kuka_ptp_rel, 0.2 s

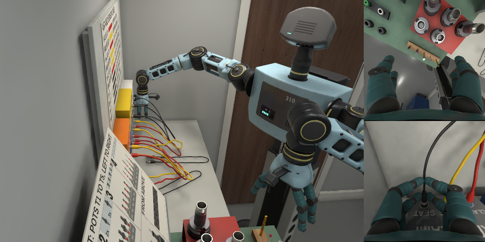R joints 46 96 -72 69 104 -67 -88, 311 -671 924, 0 0 -100, 52 86 0, 0, tips 19 -8 129, 19 8 129, -19 11 131, -19 -12 131. L joints 91 53 -65 96 -86 116 -46, 469 271 1176, 0 0 -100, 0 -100 0, 112, tips 19 66 131, 19 -66 131, -19 -66 131, -19 66 131. Torso joints 758. Base. Camera 952 484 1646, -54 -68 -49, -80 60 5

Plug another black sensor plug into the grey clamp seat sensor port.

R: PTP_REL {A1 0.22, A2 -0.87, A3 0.45, A4 -1.44, A5 -0.34, A6 -0.62, A7 -0.54}
